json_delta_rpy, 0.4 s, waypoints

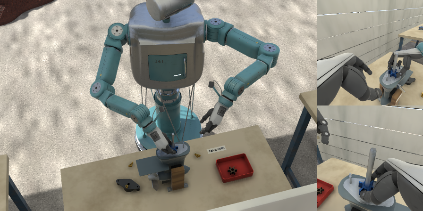R 635 -1 285, -8 53 -84, 98 19 2, 14, tips 16 25 124, 15 64 125, 7 45 63. L 589 131 378, -8 -57 -82, -99 14 0, 28, tips 15 -17 124, 16 -77 126, 6 -44 74. Base. Camera 1617 -44 1711, -66 -1 -75, 3 100 -4

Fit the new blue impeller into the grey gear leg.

{"right": {"position": {"x": -0.5, "y": 0.5, "z": 6.1}, "rotation": {"roll": -0.1, "pitch": 0.0, "yaw": 0.0}, "grip": 0.34, "thumb": {"thumb_x": -0.6, "thumb_y": -15.0, "thumb_z": -0.2}, "index": {"index_x": 0.0, "index_y": 14.9, "index_z": -0.3}, "middle": {"middle_x": 0.0, "middle_y": -1.5, "middle_z": 3.5}}, "left": {"position": {"x": 0.3, "y": 0.0, "z": -0.1}, "thumb": {"thumb_x": -0.4, "thumb_y": 0.2, "thumb_z": 0.0}, "middle": {"middle_x": 0.1, "middle_y": 0.2, "middle_z": 0.0}}, "base": {"forward": 0.0, "left": -0.1, "turn_left": 0.0}}
